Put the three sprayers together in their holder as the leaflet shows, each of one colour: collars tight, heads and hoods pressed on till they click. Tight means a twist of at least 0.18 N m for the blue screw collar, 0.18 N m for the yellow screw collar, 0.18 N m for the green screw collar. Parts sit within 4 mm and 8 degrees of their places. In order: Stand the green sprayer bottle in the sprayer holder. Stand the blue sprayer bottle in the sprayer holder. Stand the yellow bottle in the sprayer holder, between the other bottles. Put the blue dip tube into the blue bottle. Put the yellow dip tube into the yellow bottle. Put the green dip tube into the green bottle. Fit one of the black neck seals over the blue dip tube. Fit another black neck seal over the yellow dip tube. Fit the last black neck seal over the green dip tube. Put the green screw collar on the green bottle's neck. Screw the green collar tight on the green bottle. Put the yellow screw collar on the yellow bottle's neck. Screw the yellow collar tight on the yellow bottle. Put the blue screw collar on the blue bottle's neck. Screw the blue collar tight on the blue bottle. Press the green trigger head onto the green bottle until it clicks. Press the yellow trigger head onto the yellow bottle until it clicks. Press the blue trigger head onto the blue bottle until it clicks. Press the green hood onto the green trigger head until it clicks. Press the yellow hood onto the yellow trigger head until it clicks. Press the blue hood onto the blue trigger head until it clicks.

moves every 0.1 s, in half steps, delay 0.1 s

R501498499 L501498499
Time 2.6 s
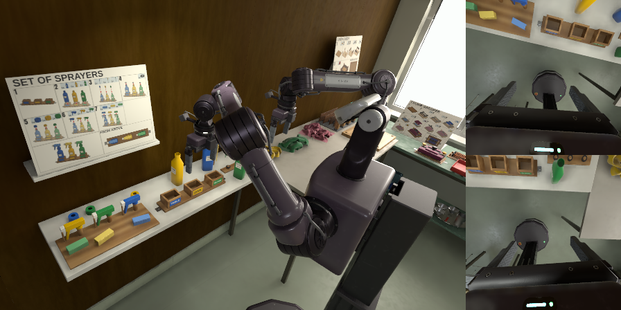C532 R564633504500600500561500579110e641564497 L491642452500600500561500579110e515568379

B502500499
B509500497
R500500497 B518499495
B527498492
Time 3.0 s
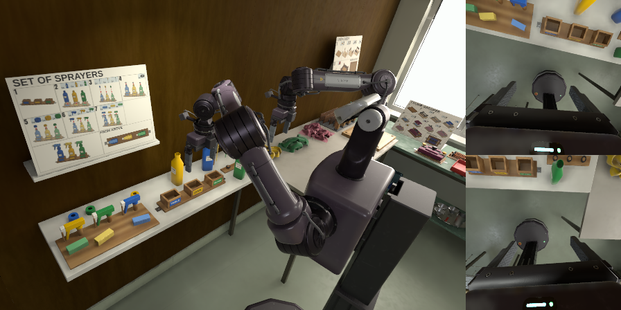C532 R563632506500600500562500579110e639564499 L489641455500600500562500579110e512568383

L494504503 B534498490
L499502501 B540498488
B544498486
B547497485
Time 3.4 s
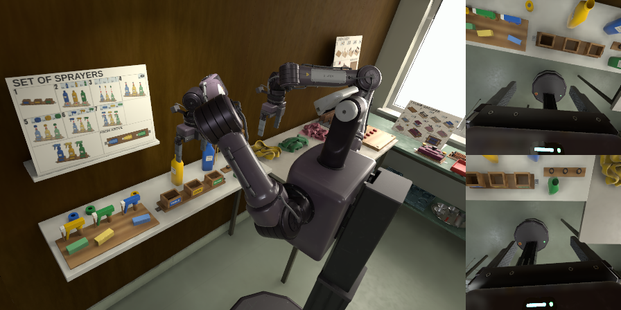C532 R553633520500600500565500576110e629564510 L478642471500600500565500576110e499568397

B548497485
B548497485
B545497486
B542498488
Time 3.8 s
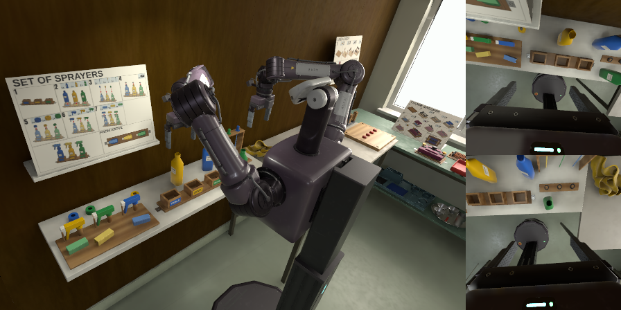C532 R543633536500600500568500573110e619564522 L465642491500600500568500573110e483568416

B537498489
B530498491
B521499493
B513500496
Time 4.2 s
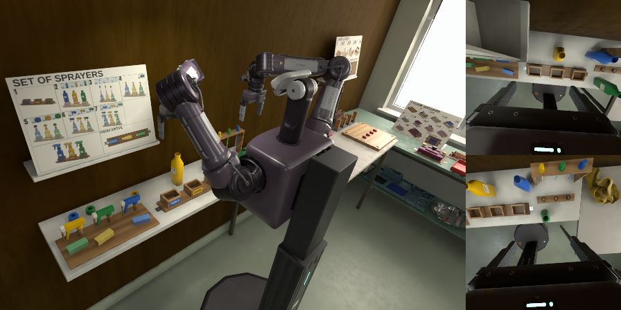C532 R537633547500600500570500571110e613564531 L458642504500600500570500571110e473567428

hold
hold
hold
hold
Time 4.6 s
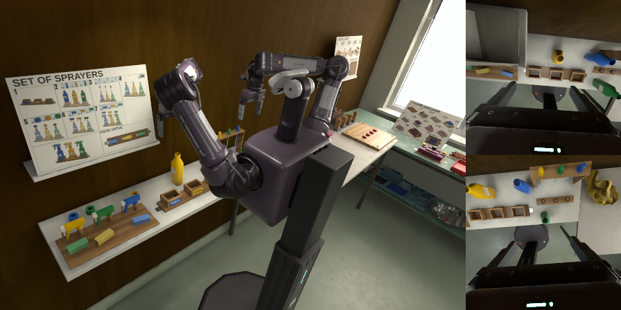C532 R537632547500600500570500571110e612564532 L458642505500600500570500571110e472567429

hold
hold
hold
hold
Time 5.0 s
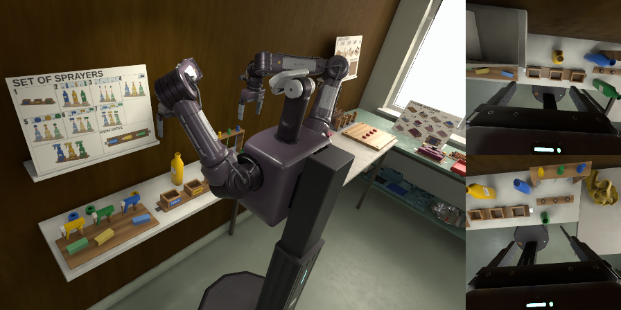C532 R536633548500600500570500571110e611564532 L457642505500600500570500571110e472568430

hold
hold
R501500499
Re495496509 L500502500e495498506
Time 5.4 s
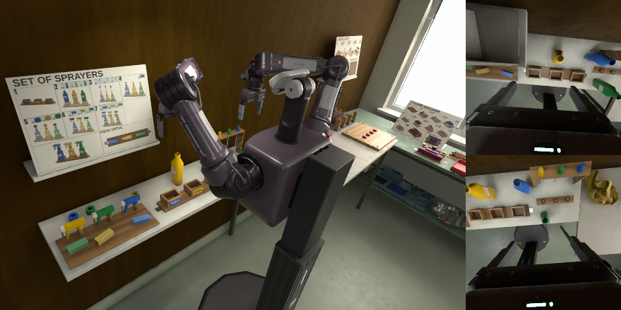C532 R536633547500600500570500571110e612564532 L457642505500600500570500571110e472568429

Re496492510 Le492494506
R500500497e496488510 Le490490505
Re496488513 L501500496e490490505
Re496486513 Le489488503
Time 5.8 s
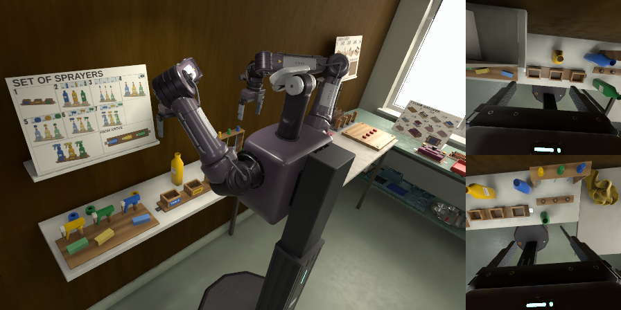C532 R536633548500600500570500571110e612562534 L457642505500600500570500571110e470565430

Re498484514 Le487486505
Re497482516 Le486484506
Re495480517 Le486482506
R501500499e495478517 Le485480508
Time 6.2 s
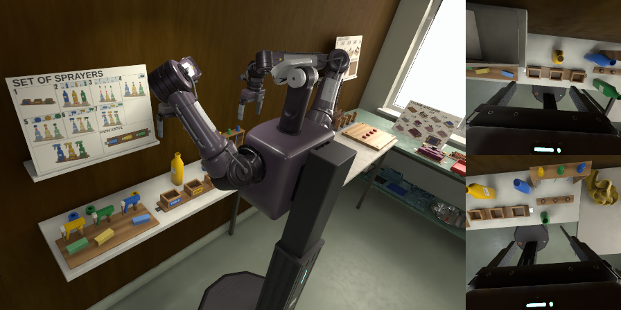C532 R536633548500600500570500571110e612558537 L457642505500600500570500571110e468562430

Re494476519 Le485480508
Re494474519 Le485480508
Re492474517 Le483478509
Re491472519 Le485478511
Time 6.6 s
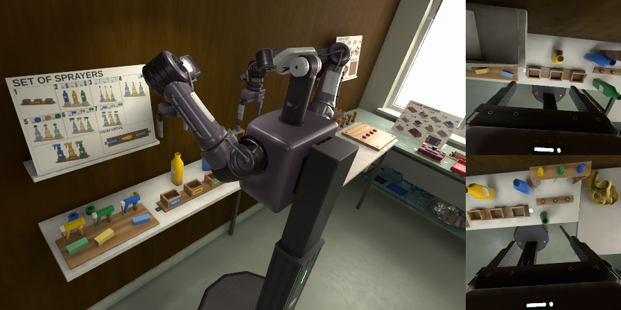C532 R536633548500600500570500571110e612552541 L457642505500600500570500571110e464557430

Re491472519 Le485478511
Re490472517 Le486478512
Re488472516 Le488478510
Re488472516 Le489478512
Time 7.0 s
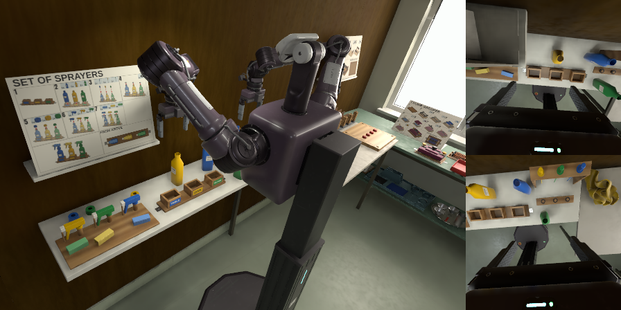C532 R536633548500600500570500571110e611546544 L457642505500600500570500571110e461551432

Re487472515 Le488480513
Re487472515 Le488480513
Re484472515 Le489480515
Re484472515 Le491478513
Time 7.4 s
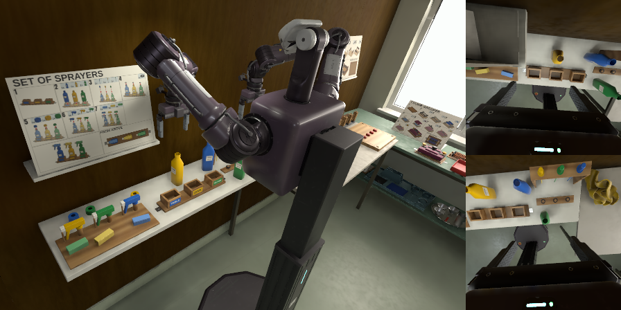C532 R536633548500600500570500571110e609540547 L457642505500600500570500571110e459546433

Re484472515 Le489480515
Re481472515 Le491480516
Re481470515 Le491480516
Re479470514 Le491480516
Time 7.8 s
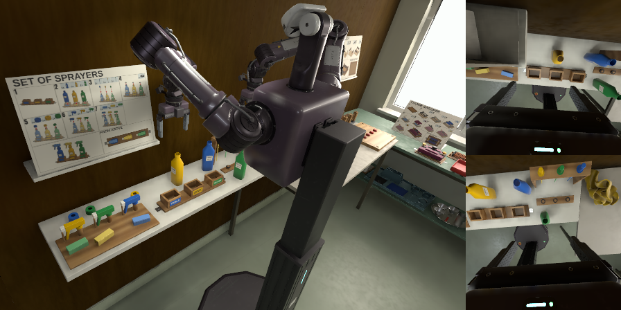C532 R536633548500600500570500571110e606533550 L457642505500600500570500571110e457541436

Re479472514 Le494480516
Re479474514 Le494480516
Re481478512 Le495484514
Re483482509 Le495488512
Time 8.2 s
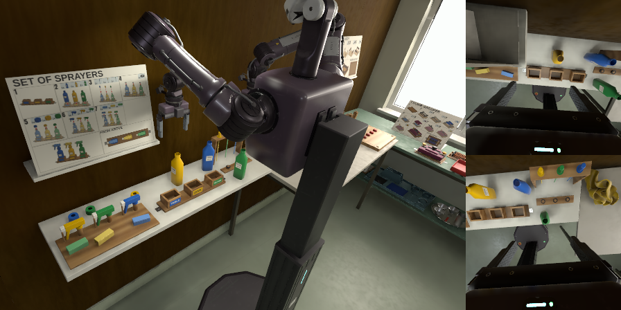C532 R536633548500600500570500571110e603528553 L457643505500600500570500571110e455537438

Re485486508 Le496492510
R500496497e488488508 L500496497e496492510
Re489490506 Le498494509
hold
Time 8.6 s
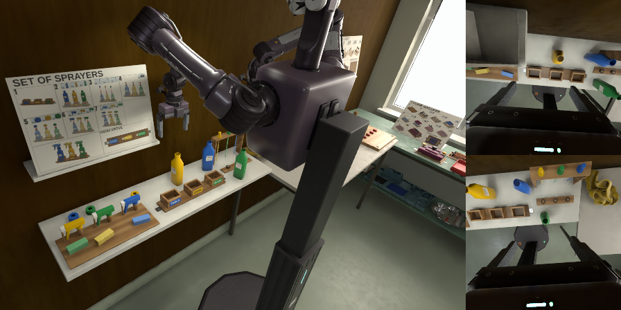C532 R536633548500600500570500571110e601525554 L457642505500600500570500571110e454534439

Re492496503 L503498497e499498507
hold
hold
hold
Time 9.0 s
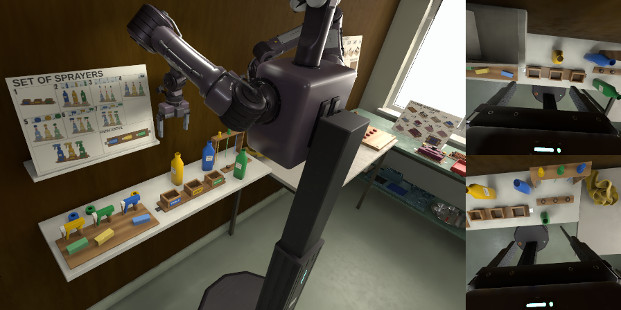C532 R536633548500600500570500571110e600524555 L457642505500600500570500571110e454534440

hold
R501496499
R504496504501502501500
R511496518504506501500
R517494535507510504500
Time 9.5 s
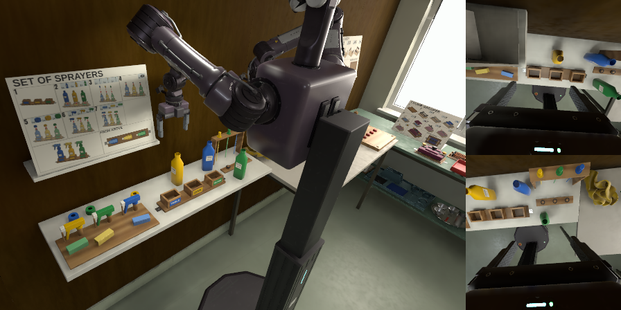C532 R537632551499600502572499569110e602524555 L457642505500600500570500571110e454534440

R525492550512514505500e531498496
R534492561513518506500e539498492
R543492569515520508500e549504491
R552494571517524508500e558512490
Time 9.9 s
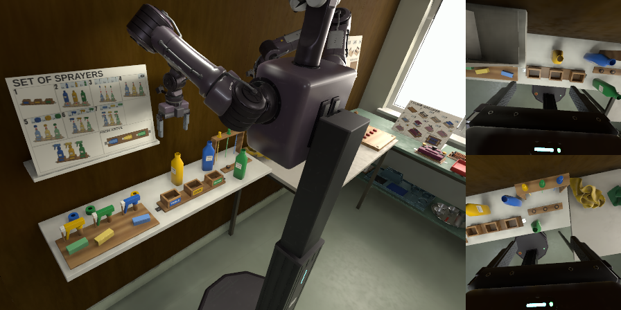C532 R545631565495599512582497558110e613525553 L457642505500600500570500571110e454534440

R560496571519526509500e563518490
R566502568516526509500e567524488
R569510560515526508500e567534488
R570520548515526508500e565544488
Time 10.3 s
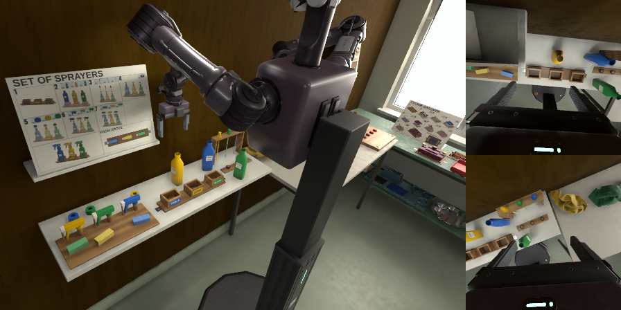C532 R558632578492597523590498543110e629531550 L458642505500600500570500571110e454534440

R565528535513524506500e560554490
R556538519509522505500e551562495
R544546505506518505500e548570495
R528552490506512505500e537578498
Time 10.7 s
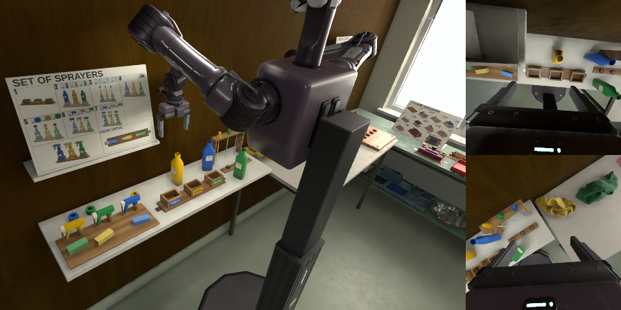C532 R569641584491595530596500527110e642545548 L458642505500600500570500571110e454534440

R512556478504508504500e527584503
R496558469501502501500e513590509
R480554463501496501500e504594514
R468548458501492501500
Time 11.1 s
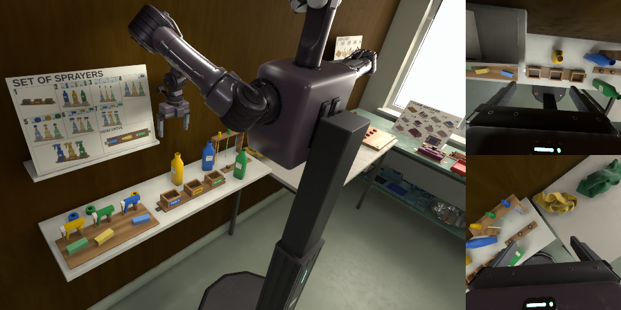C532 R569654578490594532597502525110e646562549 L457642505500600500570500571110e454534439

R457540455503488503500e482580514
R454538453503488500500e475572518
R450526457504486501500e467562519
R453520460506484500500e466552520
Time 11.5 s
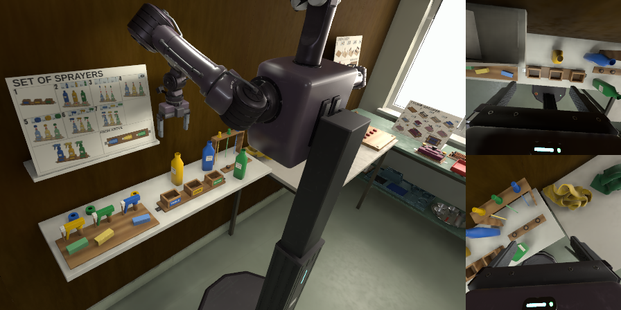C532 R559662569485593533594503534110e641577552 L457642505500600500570500571110e454534440

R459514462506484500500e467544516
R462508468506486500500e470530516
R470508473506486500500e474524511
R476502481504490501500e479518508
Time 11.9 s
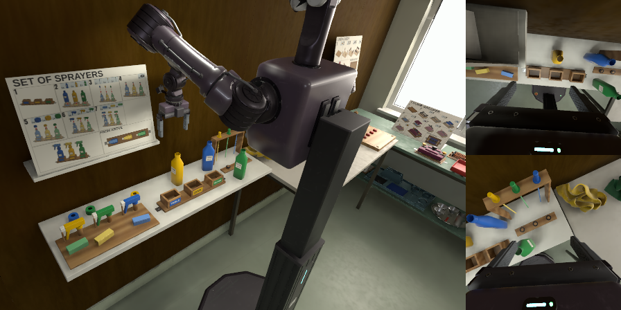C532 R550665563482592535589500545110e634584555 L457642505500600500570500571110e454534440

R485500487503494500500e485516508
R492498490e489510506
hold
hold
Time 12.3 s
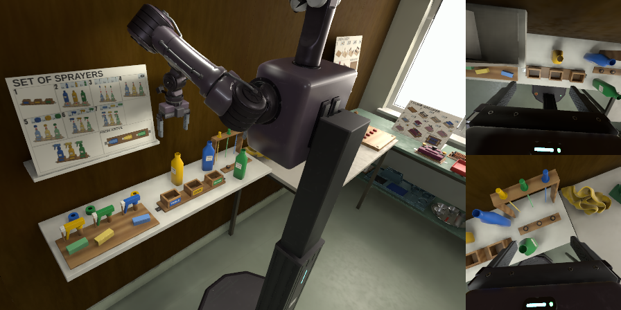C532 R548665561481591536588500548110e632586556 L457642505500600500570500571110e454534440

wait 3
R501498496
hold
hold
R495492493 L495486490501502501500e495504490
R490490488500498500460 L489474479501506501500e486506471
R476504473501498501460 L474476452504514504500e469518436
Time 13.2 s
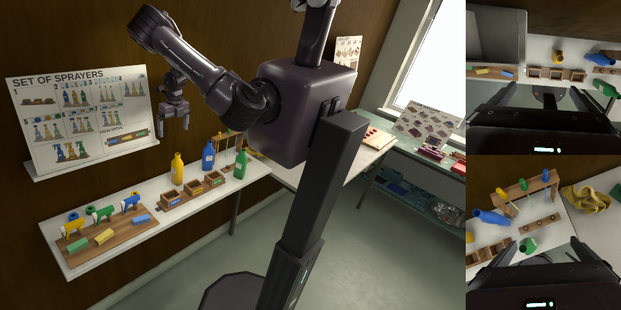C532 R548664560481592535588500548110e631587557 L457640504499600500571500570110e453534436

R466522461501500501460 L458488424507520507500e459534403
R458540454 L446504408510522507500e462546384
R460546458500500500460 L444514404510522507500e473552381
R475540471500500500460 L446522405509522505500e486554382
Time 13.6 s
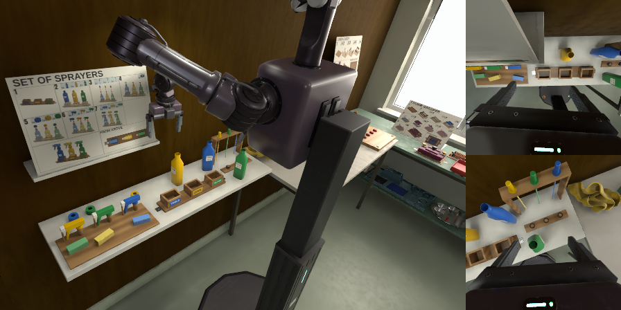C532 R540671552480591536588500548086e621598557 L447639488496600507581500559110e445543411

R491528486500500500473 L450526406507520507500e499558385
R501514496 L453530409507518507500e510564388
R504504498 L453532412509518505500e523564391
L450538412509520505500e533558401
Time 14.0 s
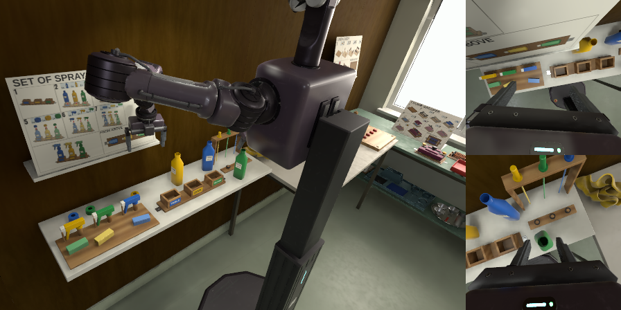C532 R538676550480591536588500548052e620600556 L436645468493599514589500546110e447557385

L452544413509520505500e540556409
L457552420510522504500
L461554430510520504500
L477546457506514503500
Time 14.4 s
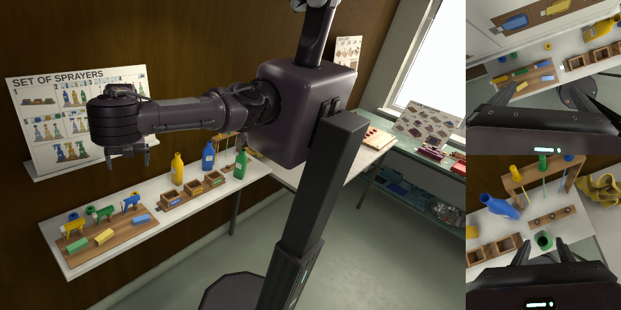C532 R537676550480591536588500548052e620600556 L425656450493597523595499531110e457567367

L491534481503508503500
L498518496
hold
hold
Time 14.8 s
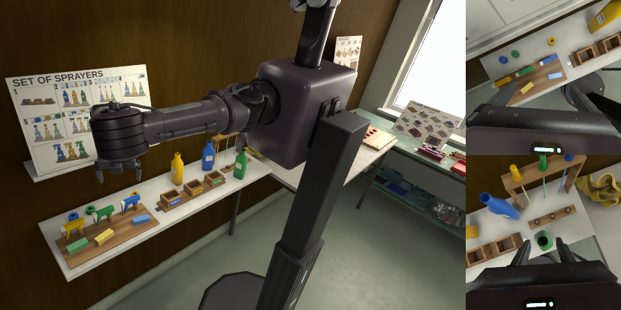C532 R537676550480591536588500548052e620600556 L423663446493597525597500526110e458568366

hold
hold
hold
L506496500
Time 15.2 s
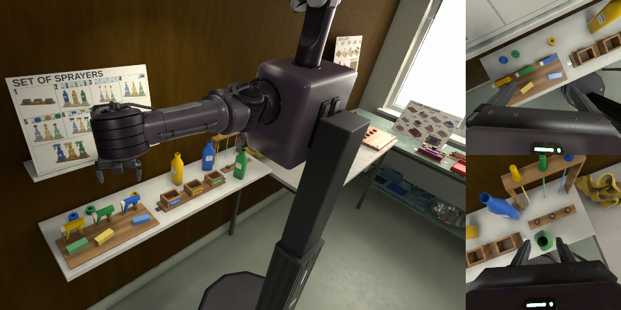C532 R537676550480591536588500548052e620600556 L423663446493596525596500526110e458568366

R501500501
hold
hold
hold
R501508501
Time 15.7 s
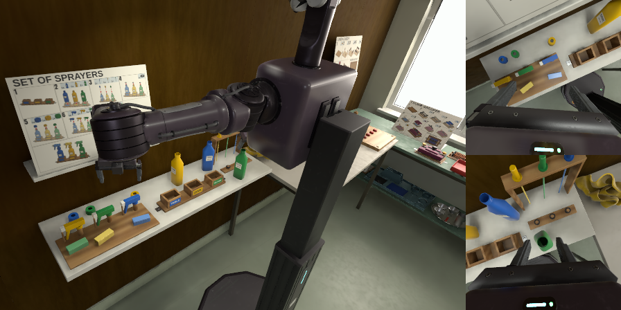C532 R537676550480591536588500548052e620600556 L423662446493597525596500526110e458568365

R500518503
R499526501
R497528503
R499526504
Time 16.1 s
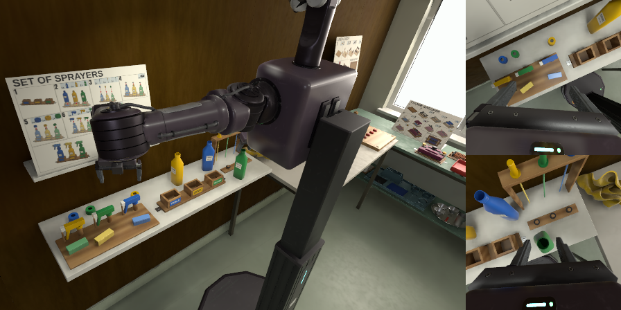C532 R536682551480591536588500548052e620601556 L423662446493597525596500526110e458568366

R500518503500500500460
R501508501500500500460
R503502500500500500460
hold
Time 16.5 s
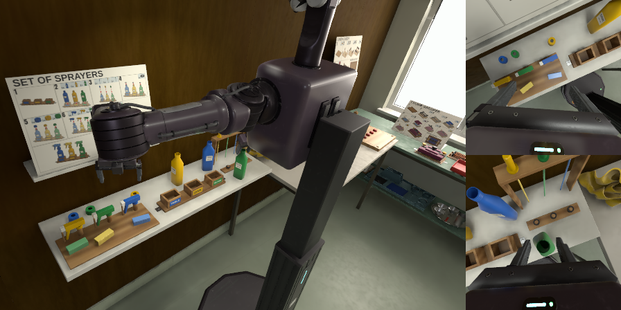C532 R536684551481591536588500548048e620602555 L423662446493597525596500526110e458568366

R503500500500500500460
R501498499500500500467
hold
R503498500
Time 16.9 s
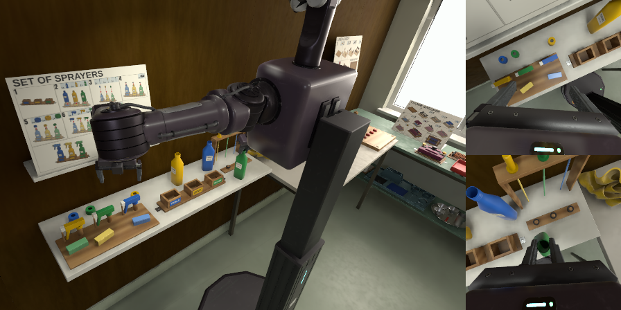C532 R536684551481591536588500548023e620602555 L423662446493597525596500526110e458568366

R503496500
R501484499500498500500
R498468496501490501500
R490454488504470501500
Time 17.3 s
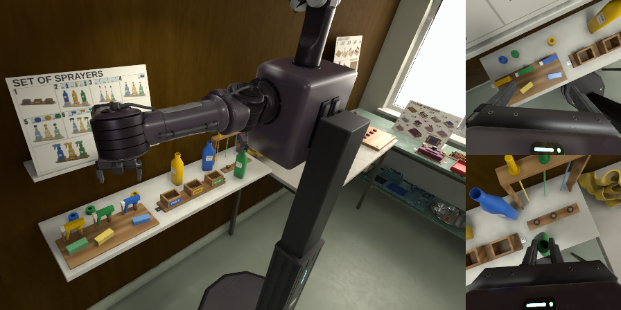C532 R536680551479591535586500551023e620601556 L423662446493597525596500526110e458568366

R476444478506448503500
R464440468507432504500
R457442458509424505500
R451448453507424507500
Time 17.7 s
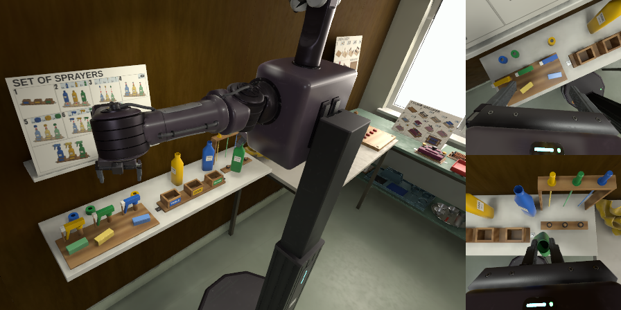C532 R528668544462589526553497585023e625594557 L423662446493597525596500526110e458568365

R450456451507426507500e498480511
R448468453506426508500
R448482456505428510500
R454504461503436508500
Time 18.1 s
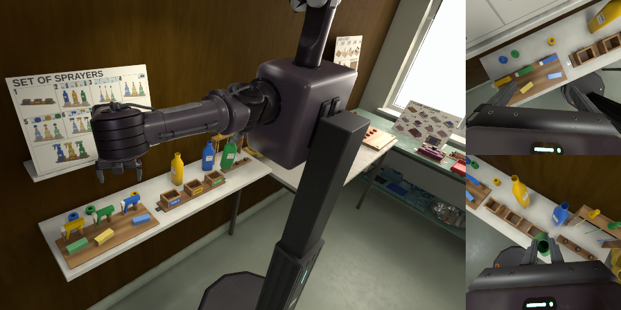C532 R517661534448585505500495600023e623592559 L423662446493597525596500526110e458568366

R460522469503446508500
R472528480500466506500
R484524491500486503500
R494514497
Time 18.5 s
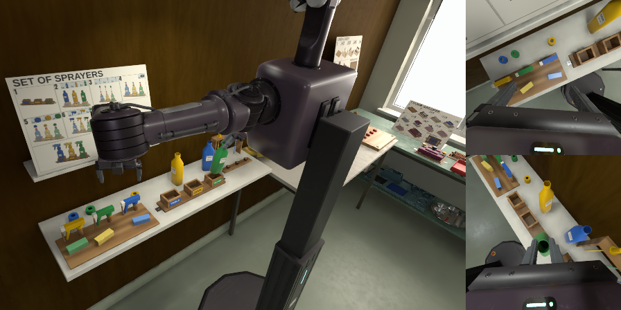C532 R509667529446583491474493596023e619596559 L423662446493597525596500526110e458568365

R500506497
R501502499500500500500
R503502500
hold
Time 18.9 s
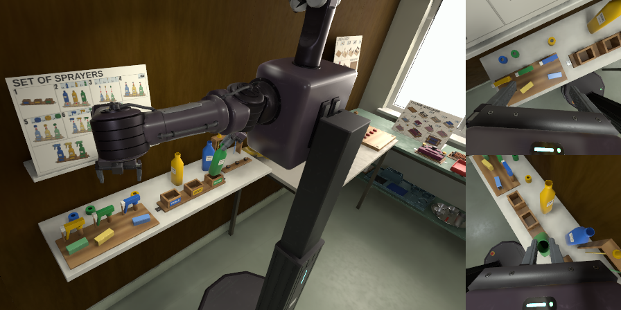C532 R509668529446583491473493596023e618596559 L423662446493596525596500526110e458568365

hold
hold
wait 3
R504508501501498501500
R504516501
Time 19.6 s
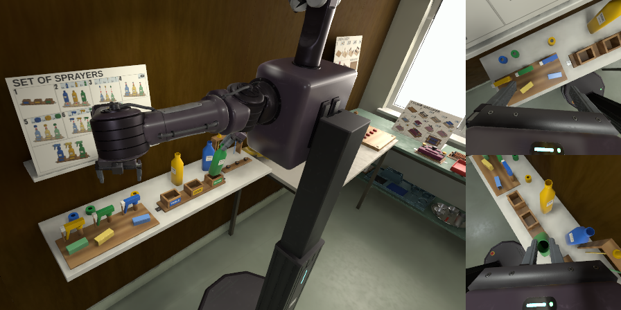C532 R509669529446583491473493596022e618597559 L423662446493597525596500526110e458568365

R504518501
R506514500
R510508498
R514504499
